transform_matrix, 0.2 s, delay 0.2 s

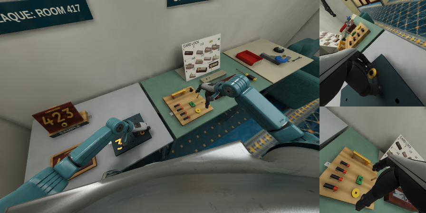R 412 -355 189, 0 0 -100, 100 0 0, 96, tips 15 -12 123, 21 106 124, 4 106 125. L 360 26 16, 0 0 -100, -25 97 0, 14, tips 17 -25 106, 18 -65 108, 7 -44 74. Base. Camera 93 -18 675, 55 -14 -82, -25 -97 0
right matrix: -0.001 1.000 0.000 0.412 1.000 0.001 -0.001 -0.355 -0.001 0.000 -1.000 0.189; gripper: 0.096; thumb: 0.015 -0.012 0.123; index: 0.021 0.106 0.124; middle: 0.004 0.106 0.125
left matrix: -0.969 -0.248 0.001 0.360 -0.248 0.969 0.003 0.026 -0.002 0.002 -1.000 0.016; gripper: 0.014; thumb: 0.017 -0.025 0.106; index: 0.018 -0.065 0.108; middle: 0.007 -0.044 0.074
base: 0.000 0.000 0.000

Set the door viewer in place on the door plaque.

left matrix: -0.969 -0.248 0.001 0.360 -0.248 0.969 0.003 0.026 -0.002 0.003 -1.000 0.019; gripper: 0.000; thumb: 0.017 -0.031 0.104; index: 0.019 -0.058 0.106; middle: 0.007 -0.044 0.068
